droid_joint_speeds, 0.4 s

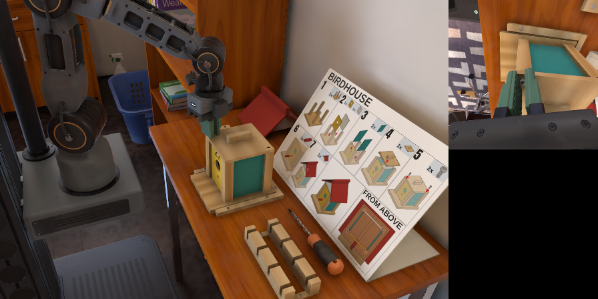R joints 25 -5 124 1 60 47, 374 -136 155, 0 1 -100, 95 30 1, 9. Torso joints 356. Base. Camera 82 -908 678, 32 75 -58, 92 -39 0

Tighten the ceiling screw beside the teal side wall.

[-0.01, -0.01, 0.01, -0.01, -0.01, 1.12, 1.00, 0.000, 0.000, 0.000, 0.000]
